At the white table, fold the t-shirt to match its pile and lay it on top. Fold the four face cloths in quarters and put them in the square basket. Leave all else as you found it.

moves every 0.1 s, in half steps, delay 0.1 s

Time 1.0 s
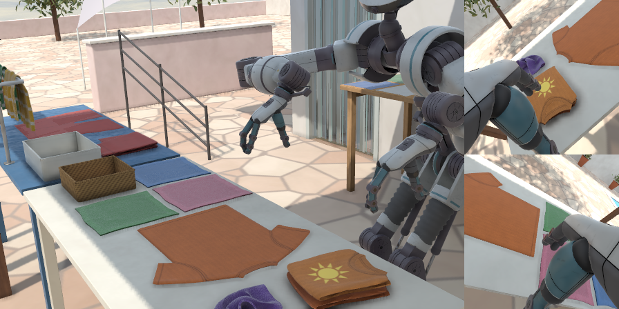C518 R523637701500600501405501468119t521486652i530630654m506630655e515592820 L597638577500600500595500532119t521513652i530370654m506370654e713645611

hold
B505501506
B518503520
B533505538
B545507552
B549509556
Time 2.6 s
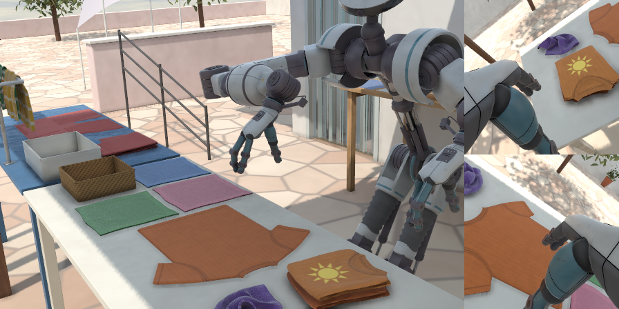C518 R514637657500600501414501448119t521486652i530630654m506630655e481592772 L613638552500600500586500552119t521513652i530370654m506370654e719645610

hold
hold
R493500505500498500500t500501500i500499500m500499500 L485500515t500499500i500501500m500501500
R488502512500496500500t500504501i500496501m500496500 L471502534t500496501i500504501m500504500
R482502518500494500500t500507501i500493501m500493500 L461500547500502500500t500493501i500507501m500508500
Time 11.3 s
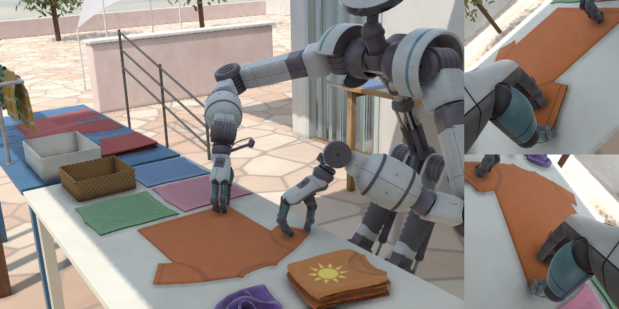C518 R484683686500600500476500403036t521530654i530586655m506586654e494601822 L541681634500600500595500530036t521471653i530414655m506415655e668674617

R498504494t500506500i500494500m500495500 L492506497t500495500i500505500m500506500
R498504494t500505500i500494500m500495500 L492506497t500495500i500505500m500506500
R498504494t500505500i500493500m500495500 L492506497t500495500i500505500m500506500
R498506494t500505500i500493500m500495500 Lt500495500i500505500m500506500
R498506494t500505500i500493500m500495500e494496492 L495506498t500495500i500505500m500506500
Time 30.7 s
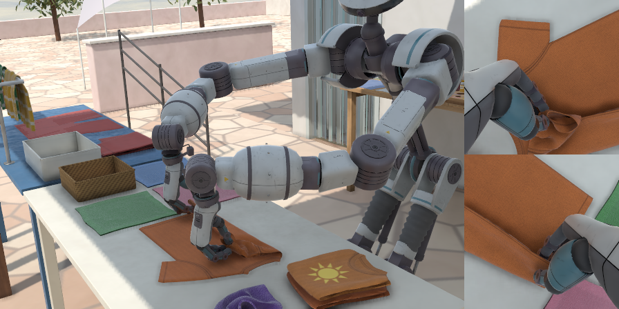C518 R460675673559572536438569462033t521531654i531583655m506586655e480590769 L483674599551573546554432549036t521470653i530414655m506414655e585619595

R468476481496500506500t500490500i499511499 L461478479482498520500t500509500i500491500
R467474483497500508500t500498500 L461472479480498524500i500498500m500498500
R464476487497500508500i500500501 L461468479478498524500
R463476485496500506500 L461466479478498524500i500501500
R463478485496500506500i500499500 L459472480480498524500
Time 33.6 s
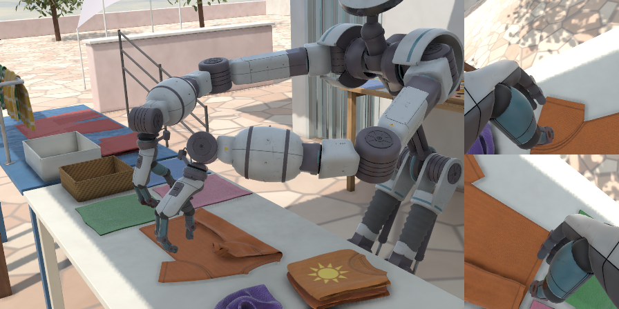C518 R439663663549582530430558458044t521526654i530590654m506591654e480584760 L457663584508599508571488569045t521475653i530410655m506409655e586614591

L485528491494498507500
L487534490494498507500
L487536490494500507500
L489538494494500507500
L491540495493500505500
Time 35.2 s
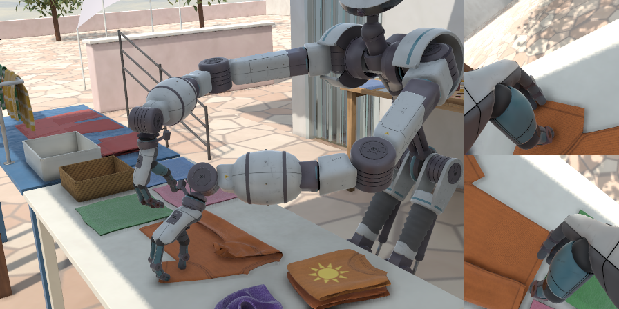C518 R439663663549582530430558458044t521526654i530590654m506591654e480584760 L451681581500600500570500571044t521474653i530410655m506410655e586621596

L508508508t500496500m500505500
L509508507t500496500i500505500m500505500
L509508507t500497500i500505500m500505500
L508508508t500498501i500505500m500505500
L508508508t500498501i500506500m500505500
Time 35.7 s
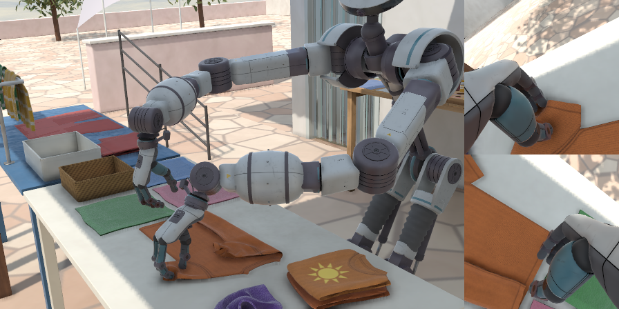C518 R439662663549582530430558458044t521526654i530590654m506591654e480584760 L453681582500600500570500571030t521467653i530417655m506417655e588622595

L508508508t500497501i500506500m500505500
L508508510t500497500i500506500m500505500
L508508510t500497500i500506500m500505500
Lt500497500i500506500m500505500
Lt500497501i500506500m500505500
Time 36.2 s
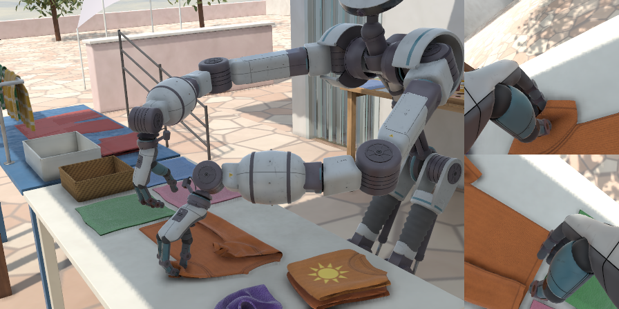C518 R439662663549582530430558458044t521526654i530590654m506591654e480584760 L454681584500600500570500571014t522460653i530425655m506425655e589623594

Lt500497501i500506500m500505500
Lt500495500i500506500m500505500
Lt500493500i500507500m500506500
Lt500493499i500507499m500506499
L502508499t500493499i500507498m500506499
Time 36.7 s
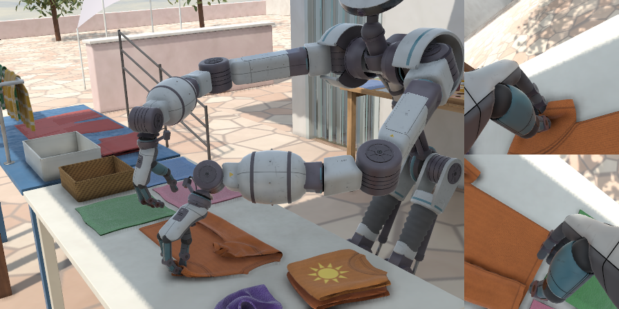C518 R439662663549582530430558458044t521526654i530590654m506591654e480584760 L455681584500600500570500571001t521455654i530434656m506433655e589623594

Lt500496499i500504499m500503500
Lt501484495i499512496m500503498
Lt503470488i499522491m501507495
Lt505460482i498528487m501511494
Li500528487
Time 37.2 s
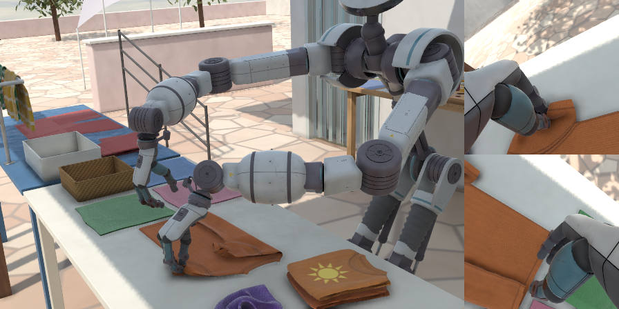C518 R439662663549582530430558458044t521526654i530590654m506591654e480584760 L455681584500600500570500571000t520454654i527435655m506438653e589623594

hold
Li498528487
hold
hold
L500508500
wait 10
R504502494 L503494501497502503500
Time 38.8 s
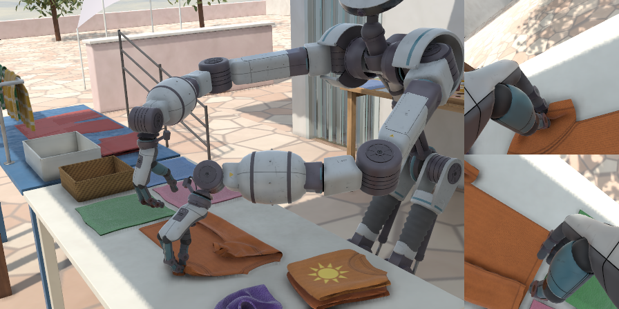C518 R439662663549582530430558458044t521526654i530590654m506591654e480584760 L455681584500600500570500571000t521454654i530436655m506439653e589623594

R512502486 L506480504496504506500
R519502479 L511466506492506508500
R524502475 L515458509490506508500
R531506470e501496482 L521458513491506510500e534490473
R533508465 L525460513491508510500
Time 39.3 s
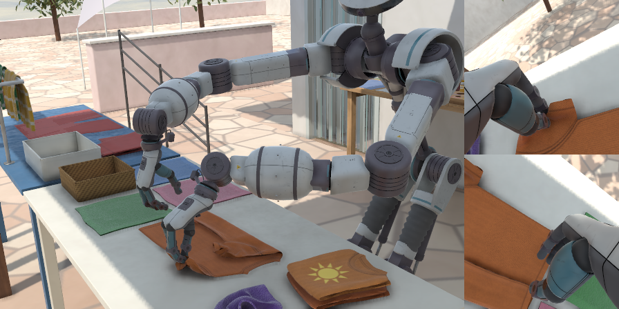C518 R446664656549582530430558458044t521526654i530590654m506591654e481584756 L458671586491599492574512567000t521454654i530436655m506439653e596622589

R536508457 L530460516490510513500
R539508453 L534464520490510513500
R540508455 L535468522490510513500
R537508459 L535470522490510513500
R536508461e506500474 L537476521490510513500
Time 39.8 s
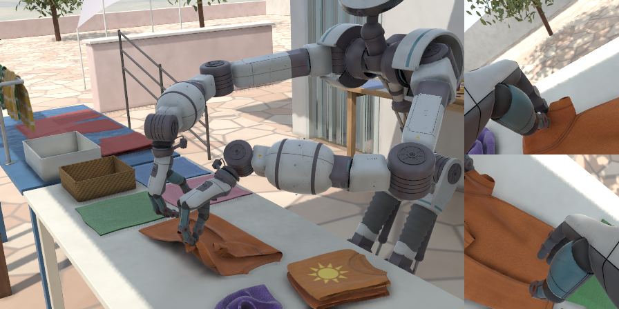C518 R455665645549582530430558458044t521526654i530590654m506591654e482586748 L466662591479596484577526558000t521454654i530436655m506439653e609623582

R533508465e506498474 L536478520492510512500e550500479
R528506469 L534484518494510511500e545498483
R520504476 L526488515494508511500e536500487
R512504486 L515496509e519502494
L504500505
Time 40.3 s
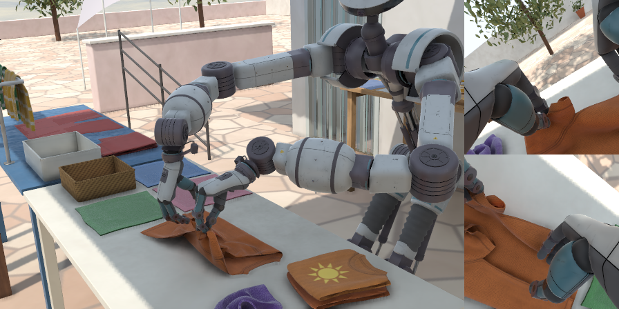C518 R462667638549582530430558458044t521526654i530590654m506591654e484586742 L474657595468593479577538551000t521454654i530436655m506439653e620623578

hold
R499500503
hold
hold
hold
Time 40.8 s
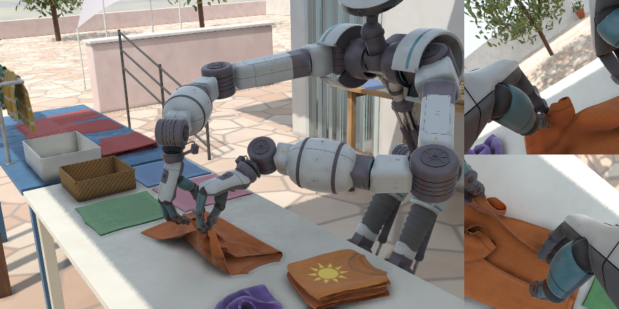C518 R461667638549582530430558458044t521526654i530590654m506591654e484586743 L474658595468593480577538551000t521454654i530436655m506439653e620623578

L503500501 B501500500
L505500502 B503500500
L509502505 B505500500
L511502506 B507500500
L512502508 B508500500
L515500509 B510500500
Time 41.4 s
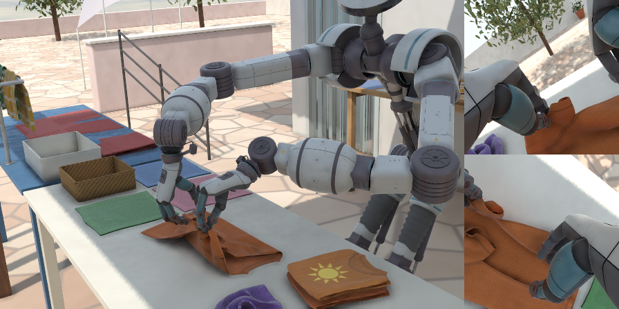C518 R459667637549582530430558458044t521526654i530590654m506591654e481586741 L474657595468593480577538551000t521454654i530436655m506439653e619624576

L520500511 B511500500
L521500515 B513500500
L522500517 B514500501
L523500514 B515500501
L525502513e517496493 B515499500
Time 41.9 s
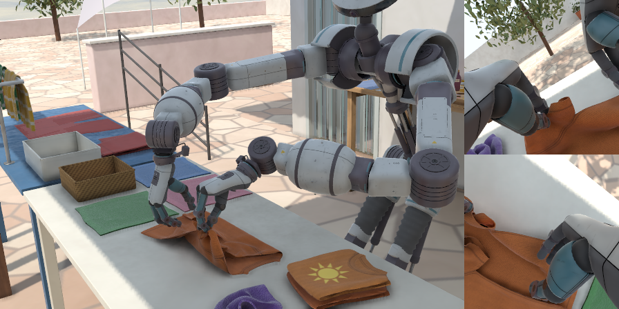C518 R453667633549582530430558458044t521526654i530590654m506591654e475586737 L474657595468593479577538551000t521454654i530436655m506439653e618625572

L527502517 B516499500
L527500519 B516500500
L527500519 B516500500
L526500515 B516500501
L525500513 B515500501
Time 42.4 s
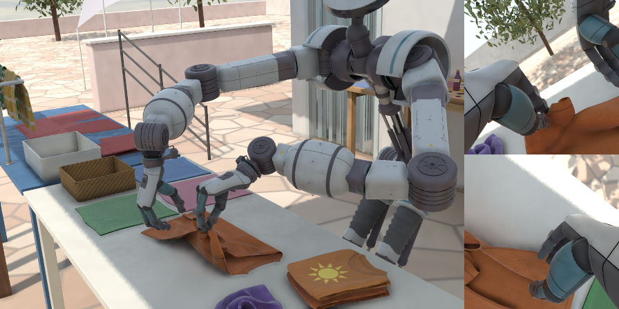C518 R446667629549582530430558458044t521526654i530590654m506591654e468586733 L474657595468593479577538551000t521454654i530436655m506439653e615625566

L523502514 B514500500
L521500515e511496495 B513500500
L520498516 B512500500
L518498512 B511500500
L516502508 B509500500
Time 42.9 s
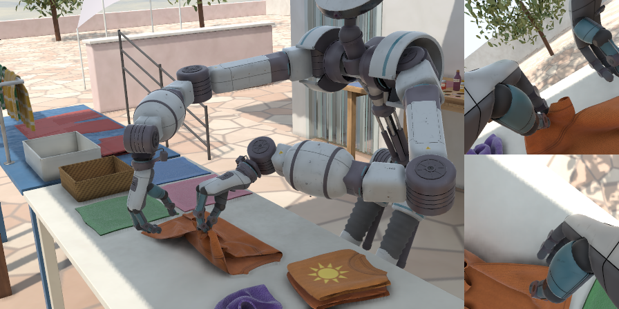C518 R440667625549582530430558458044t521526654i530590654m506591654e462586729 L473658595468593479577538551000t521454654i530436655m506439653e612625562

L514500507 B507500501
L511500506 B506500500
L506498504 B504500500
hold
L501500502
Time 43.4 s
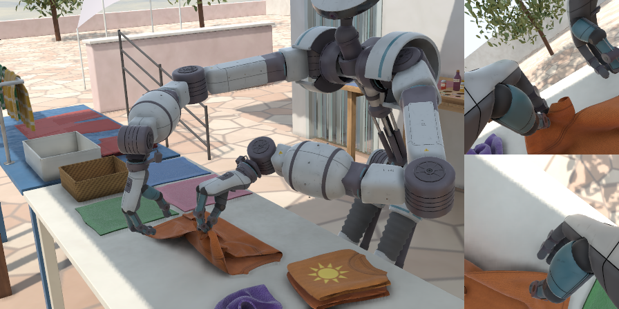C518 R437667623549582530430558458044t521526654i530590654m506591654e459586727 L473658594469593479577538551000t521454654i530436655m506439653e611625560

hold
hold
hold
hold
R504510494500498500500
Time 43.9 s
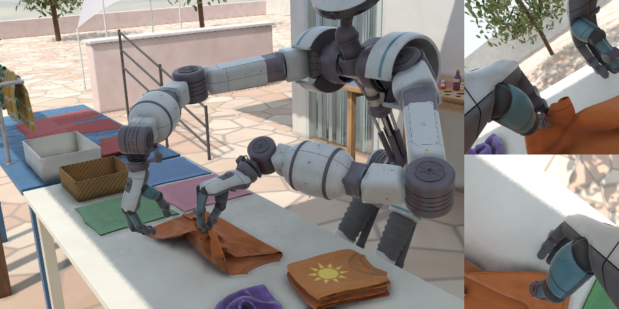C518 R437667623549582530430558458044t521526654i530590654m506591654e459586727 L474658595469593479577538551000t521454654i530436655m506439653e612625560

R509520490500496500500
R514526488500496500500
R514526488500494500500
R515524489500492500500
R516524491498492501500
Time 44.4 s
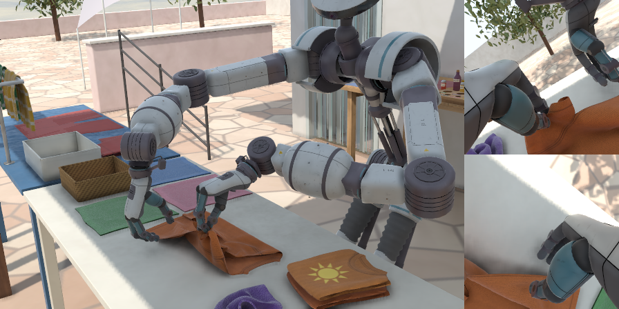C518 R440672620548582533432558455044t521526654i530590654m506591654e461590724 L474658595469593479577538551000t521454654i530436655m506439653e611625560

R523524493498492501500
R529522497500490500500
R532516504500488500500
R533510512500490500500e495498515
R535504522500490500500e492494523
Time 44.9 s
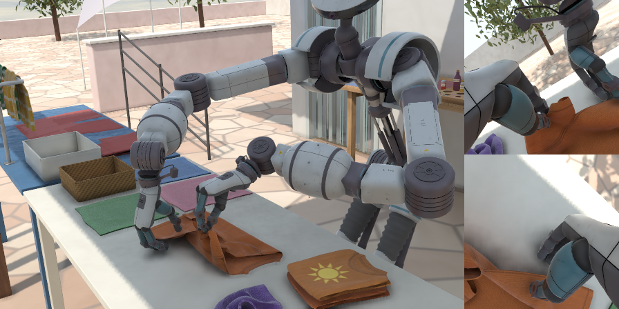C518 R448678621544582537437557448044t521526654i530590654m506591654e461592725 L474658594469593479577538551000t521454654i530436655m506439653e611625560

R535500527500490500500e491494530
R522502526500492500500
R505502522499494498500
R490500524499494498500
R481502532502494499500
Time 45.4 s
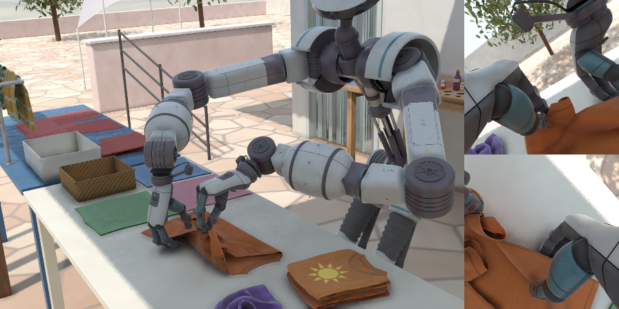C518 R453678627541582539441557443044t521526654i530590654m506591654e459591732 L474658595469593479577538551000t521454654i530436655m506439653e611625560

R476500536
R475500539
R473500535
R475500528e496492521
R471498525
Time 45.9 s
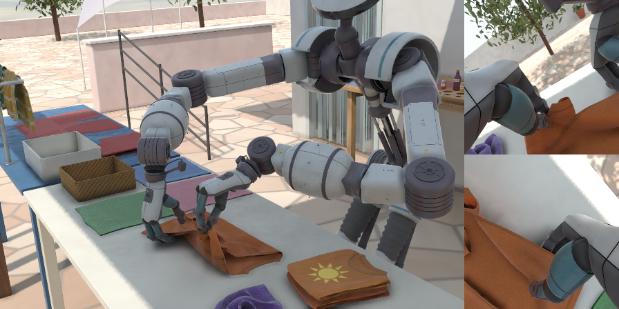C518 R446678636541582541442558442044t521526654i530590654m506591654e457591740 L474658595469593479577538551000t521454654i530436655m506439653e612625560

R471498523
R473502524
R473502524
R473500524
R475500523
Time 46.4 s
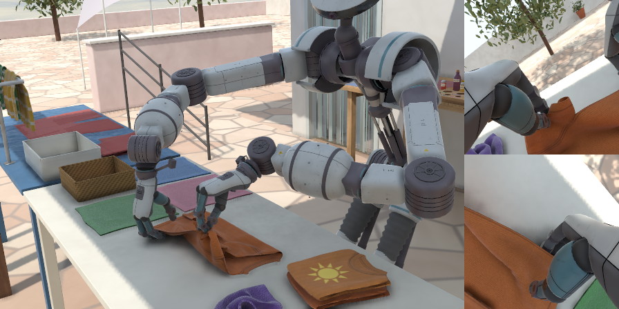C518 R438678643541582541442558442044t521526654i530590654m506591654e457591745 L474658595469593479577538551000t521454654i530436655m506439653e612625560

R477500523500502500500
R478500520500504500500e498494516
R480498519500504500500e497492514
R482498518e499496513
R489500511500502500500
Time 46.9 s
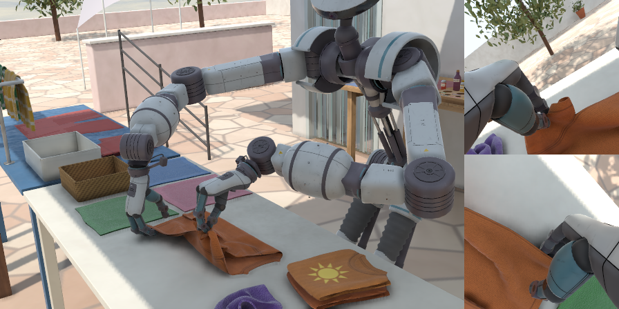C518 R432678648542582540441558444044t521526654i530590654m506591654e456590749 L474658595469593479577538551000t521454654i530436655m506439653e611625560

R495500504
hold
hold
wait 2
R499502498t500504500i500497500m500496500
Rt500506500i500496500m500495500
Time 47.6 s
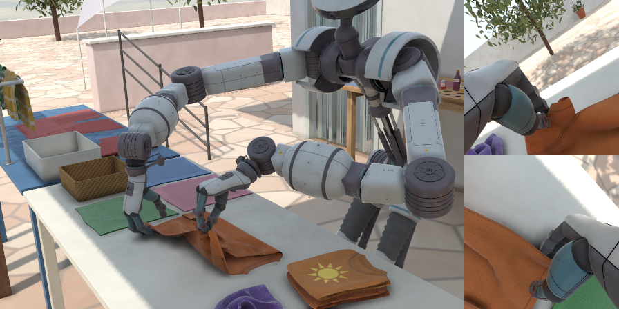C518 R431678649542582539441558444044t521526654i530590654m506591654e456590749 L474658595469593479577538551000t521454654i530436655m506439653e611625560

R498504496i500496500m500495500
R498504496t500505500i500496500m500495500
R498504496t500505500i500496500m500495500
Rt500505500i500496500m500495500
R499500498t500505500i500496500m500495500
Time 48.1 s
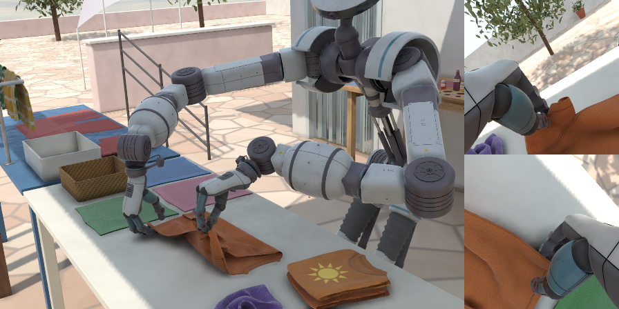C518 R431679649542582539441558444028t522534654i530583654m506582655e456591748 L474658595469593479577538551000t521454654i530436655m506439653e611625560

Rt500505500i500496500m500495500
Rt500505500i500496500m500495500
Rt500505500i500496500m500495500
Rt500505500i500496500m500495500
Rt500505500i500496500m500495500
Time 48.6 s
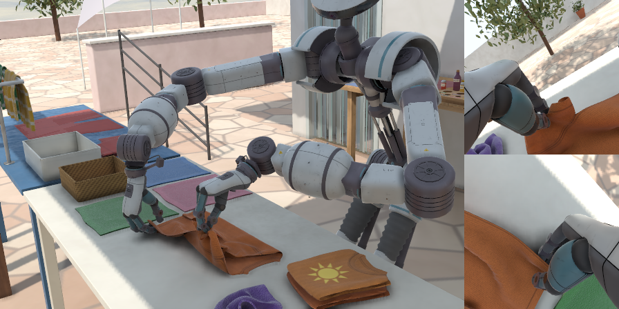C518 R431679648542582539441558444013t522542654i530577654m506574655e456591748 L474658595469593479577538551000t521454654i530436655m506439653e611625560

Rt499505500i500495500m500495500
Rt499505500i500495500m500495500
Rt500505500i500495500m500495500
Rt500506500i500495500m500495500
Rt500506500i500495500m500494500
